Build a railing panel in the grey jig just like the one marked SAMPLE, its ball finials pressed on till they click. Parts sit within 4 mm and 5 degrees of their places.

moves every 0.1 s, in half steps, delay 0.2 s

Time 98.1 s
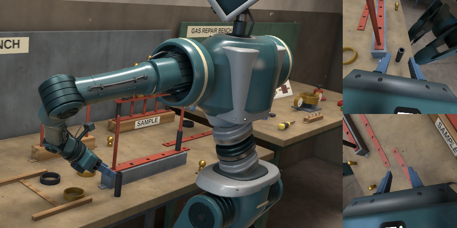C517 R534639735467589469451512587044e608572706 L469652585568557546555501417048e446573503

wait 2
L514512511500502500500e491504513
L530524521e485512525
L536528525
L535528521
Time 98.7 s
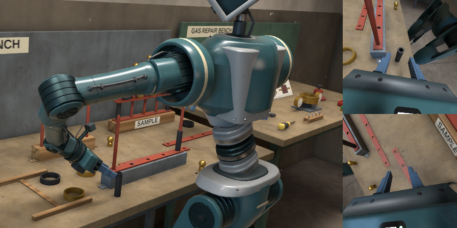C517 R534639735467589469451512587044e608572706 L471653586568557545555501416048e445574506

L528522517
L519516513
L511510508
L504504503
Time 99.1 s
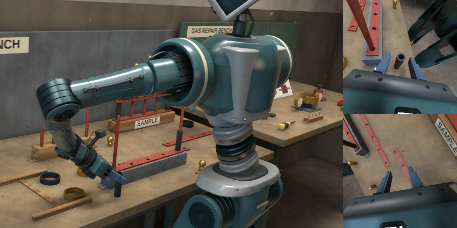C517 R534639735467589469451512587044e608572706 L478659591568557545555501416048e443578510

hold
hold
L500500500500500500460
L500500500500500500460
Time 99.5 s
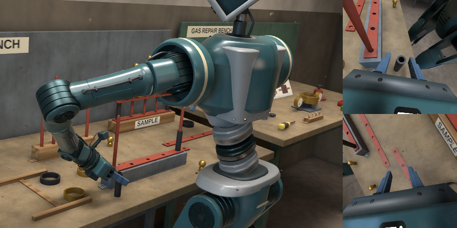C517 R534639735467589469451512587044e608572706 L479660591568557545555501416048e443578511

L500500500500500500460
L500500500500500500465
hold
hold
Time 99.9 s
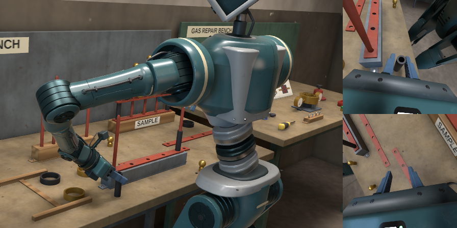C517 R534639735467589469451512587044e608572706 L479660591568557545555501416019e443578511

hold
hold
L500474500500502500500
L500444500500504500500
L500418500500510500500
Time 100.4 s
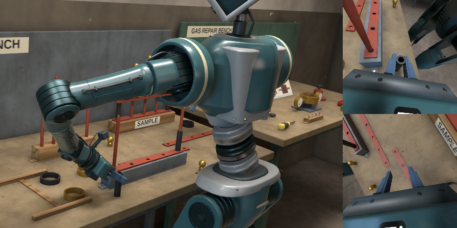C517 R534639735467589469451512587044e608572706 L479658591569557545554501416019e443577510

L499406503500516500500
L500402504500520500500
L501400506502522499500
L502400508501524497500
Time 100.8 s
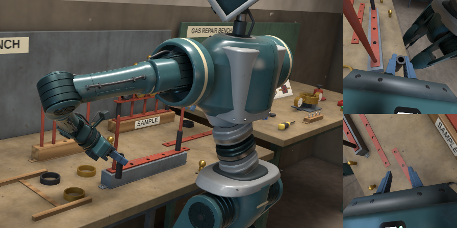C517 R534639735467589469451512587044e608572706 L479639591572558538545501411019e444571506

L503400510499526498500e485476516
L504402513500530500500
L505404520500532500500
L508408525499536498500
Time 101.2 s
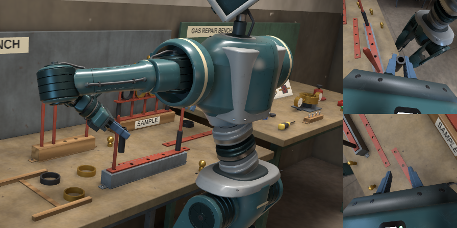C517 R534639735467589469451512587044e608572706 L479617593578558523527501404019e442566509

L507414534499540498500
L506432544502542499500
L502452550502542499500
L492472548500534500500
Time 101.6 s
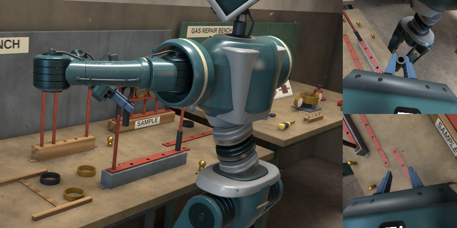C517 R534639735467589469451512587044e608572706 L481599600582558499498501400019e435563526

L482486542500522500500
L485494525500512500500
L494498510e497494517
Le499494503
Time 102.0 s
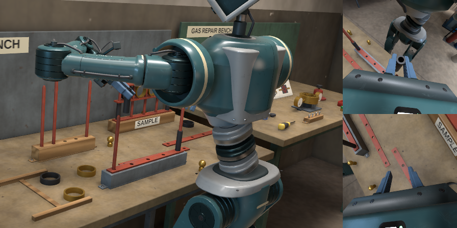C517 R534639735467589469451512587044e608572706 L479595609580557484479501402019e432562543

hold
hold
hold
hold
L483500493
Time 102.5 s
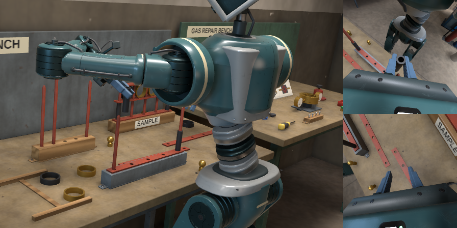C517 R534639735467589469451512587044e608572706 L479595609580558484479501402019e432561543

L471504485499500498500
L474514488
L488522493
L497526499
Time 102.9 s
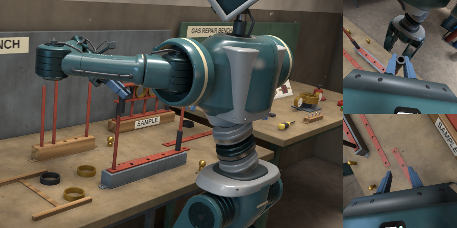C517 R534639735467589469451512587044e608572706 L474597607581557484479501402019e432562541

L500530500
L498540501
L498552501e500512504
L499564503
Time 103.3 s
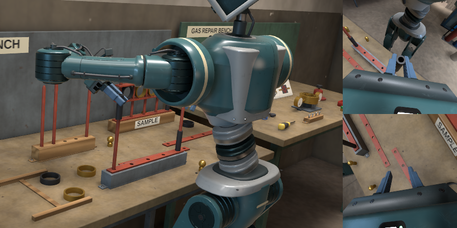C517 R534639735467589469451512587044e608572706 L474603607580557484479501402019e432565541

L499574503
L498582501
L498584501
L498588501
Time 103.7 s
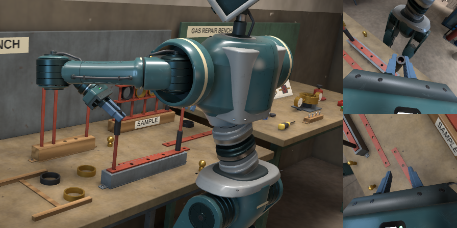C517 R534639735467589469451512587044e608572706 L474619607581557484479501402019e432571543

L500588500e505534520
L500580500e506532517
L499568498e505526515
L500550500
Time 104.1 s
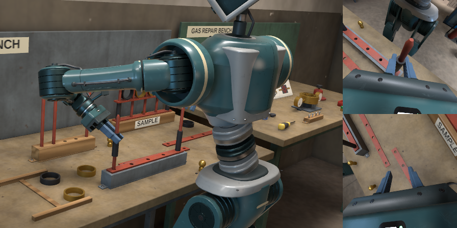C517 R534639735467589469451512587044e608572706 L473637607581557484479501402019e434579547

L500532500
L500516500
hold
hold
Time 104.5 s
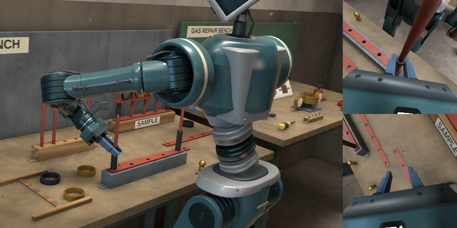C517 R534639735467589469451512587044e608572706 L473645607581557484480501402019e434582549

L500500500500500500525
hold
hold
hold
hold
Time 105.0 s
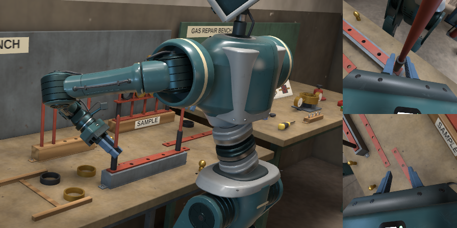C517 R534639735467589469451512587044e608572706 L473645607580557484480501402036e434582549

hold
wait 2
R508520507508494494508 L476484505
R515544517518486487500 L450464511500498500500
R520558524524478482500 L432448511495486504500
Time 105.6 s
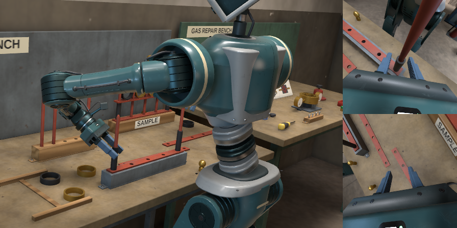C517 R534640735468590469451512586044e608572706 L473645607581557484479501402044e434582549

R524560526530472479500 L427442504492472511500
R526560525533470477500 L425436496489460514500
R524558526533472477500 L428434488485452516500
R519550522526476481500 L430436485484448517500
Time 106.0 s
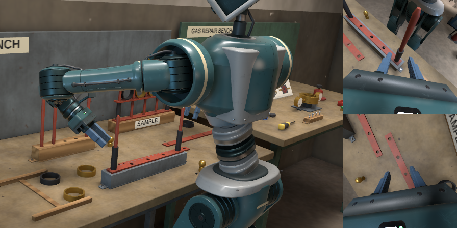C517 R539652740485597483438504578052e603574707 L458634609579561493494497400044e433574543

R516538519520484486500 L434438483484448519500
R510522511512492492500 L436440482484448519500e509452440
R504510505505496497500e495496503 L438440481484450519500e511458444
Re496494502 L437440479484450517500e517468448
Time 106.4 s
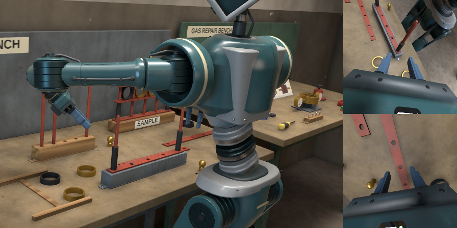C517 R543662745500600499427500568052e600576707 L443620606569571514533487406044e434564529

L436440477484448517500e519470451
L433438477484448519500
L432438475484450519500
L436440477487456515500
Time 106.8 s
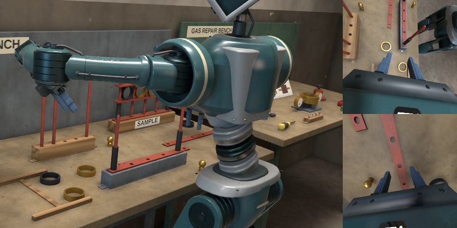C517 R543662745500600500426500567052e600576707 L430607601551581529567484428044e437558519

L442450481490464511500
L466470490493480508500
L489490496
L500500500500500500500
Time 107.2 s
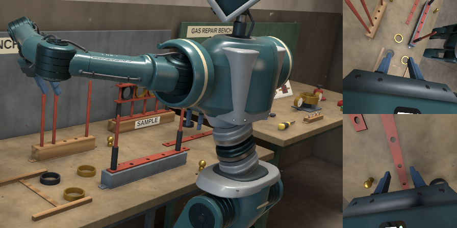C517 R543662745500600500426500567052e600576707 L417595597533588535587487452044e439555515

hold
R500504500
R500520500
R500538500499500498500
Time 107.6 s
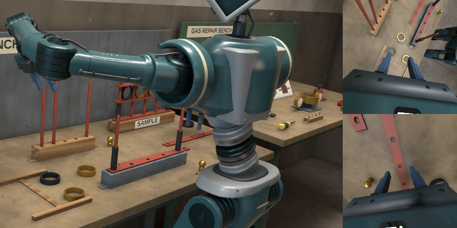C517 R543662745500600500426500567052e600576707 L416595597532588534587487453044e439555515

R500546500
R500544500
R503536501
R502528499502500499500
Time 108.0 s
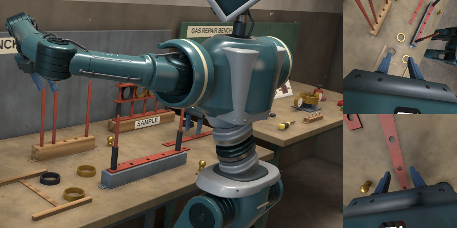C517 R543670745501600500426501567052e597580707 L416595597532588534587487453044e439555515

R500514500
hold
R500500500
hold
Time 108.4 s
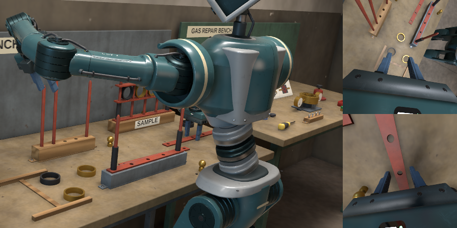C517 R543675745501600501426501567052e595582706 L417595597532588534587487453044e439555515

R500500500500500500460
R500500500500500500460
R500500500500500500460
R500500500500500500460
R500500500500500500467
hold
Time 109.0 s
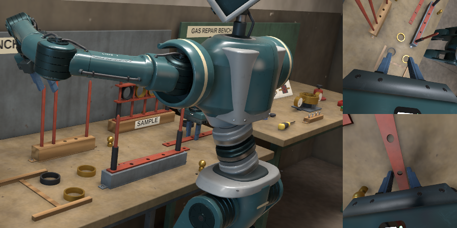C517 R543675745501600501426501567030e595582706 L416595597532588534587487453044e439555515

hold
hold
R499478498
R497454493
R486434476
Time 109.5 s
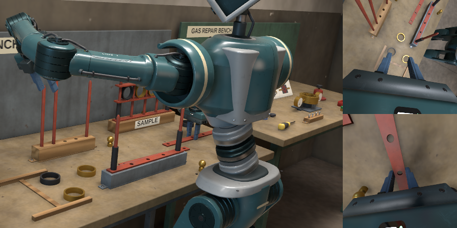C517 R543674745502600500426501567030e596581707 L416595597532588534587487453044e439555515

R478426453
R469426435
R465428426
R462432421 L500500500
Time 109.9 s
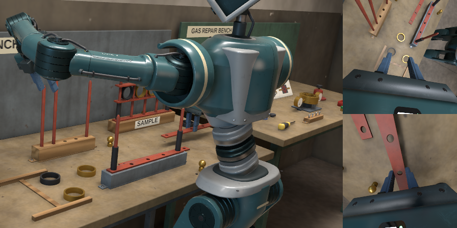C517 R539659736501600501426500567030e601575707 L416595597532588534587487453044e439555515

R460436417e499478503
R460438417e491476504
R459438415
R459440415
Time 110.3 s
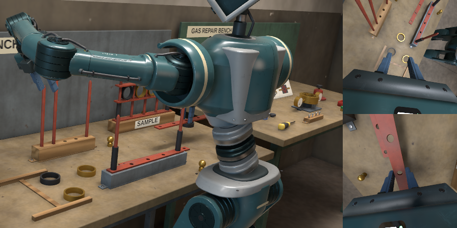C517 R530646719501600501426500567030e601570708 L416595597532588534587487453044e439554516

R458442413
R460442413
R460442413
R461444414
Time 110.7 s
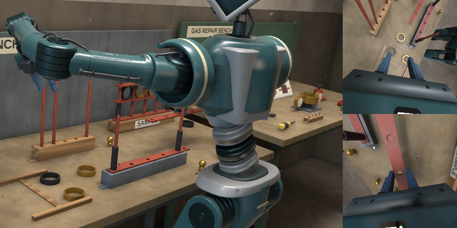C517 R521634701501600501426500568030e594567709 L416595597532588534587487453044e439555516

R461444414e438480501
R462446412e435478498
R466446410e431476495
R468448406
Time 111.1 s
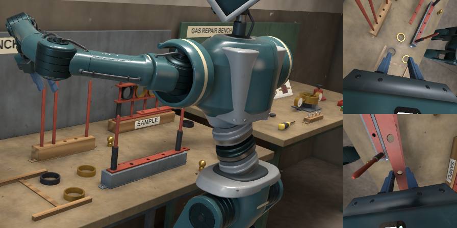C517 R512622682501600501426500568030e582564709 L416595597532588534587487453044e439554516

R474452408
R479460419
R489470435
R494482459
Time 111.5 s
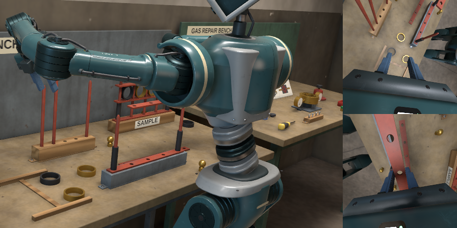C517 R506612663501600500426500568030e567559707 L416595597532588534587487453044e439555516

R498490481
hold
hold
hold
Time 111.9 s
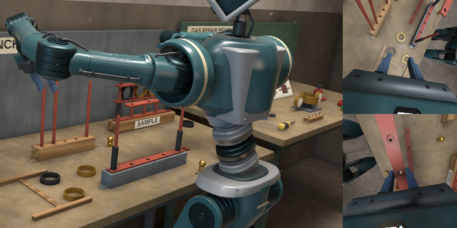C517 R505610657501600500426500567030e562558706 L416595597532588534587487453044e439555516

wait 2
R490498474
R480498450
R475498434
R475498434501498502500
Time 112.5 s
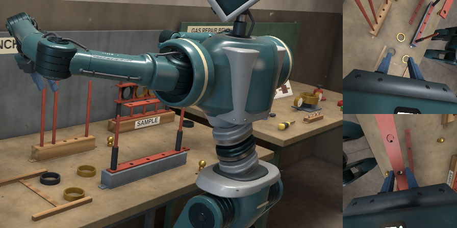C517 R503610652501600500426501567030e557558704 L417595597532588534587487453044e439555516

R477498438
R478500444
R485508463
R493516481
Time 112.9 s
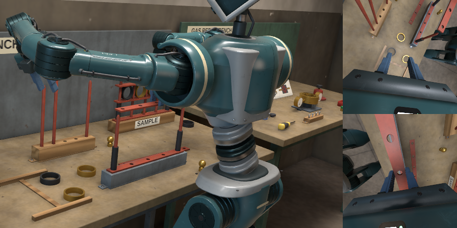C517 R497611639500600500426500567030e545558697 L416595597532588534587487453044e439555516

R500520496
R502524499
R500536500
R500550500
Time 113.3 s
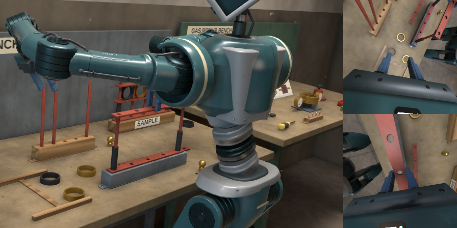C517 R497615637500600500426500567030e543561696 L416595597532588534587487453044e439555516

R501566502
R500574500e498534496
R500572500e497532495
R500560500500502500500
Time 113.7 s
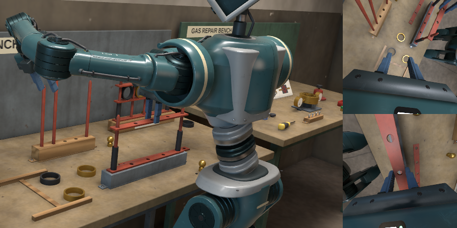C517 R496629637500600500426500567030e543568696 L416595597532588534587487453044e439555516

R500542500
R500524500
R500510500
R500502500
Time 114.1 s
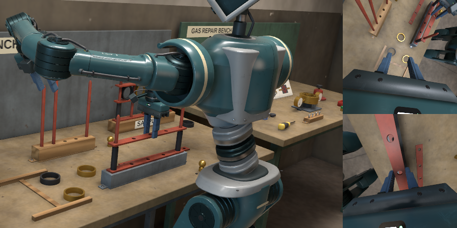C517 R496640637500600500426500567030e543573695 L416595597532588534587487453044e439555516

hold
R500498500
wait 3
R500500500500500500516
hold
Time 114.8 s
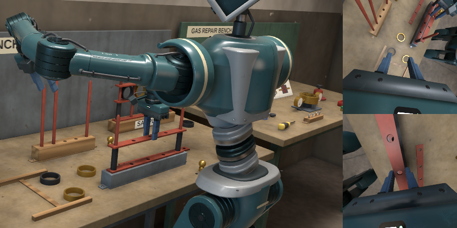C517 R496641637500600500426500567030e543573695 L416595597532588534587487453044e439555515

hold
hold
hold
hold
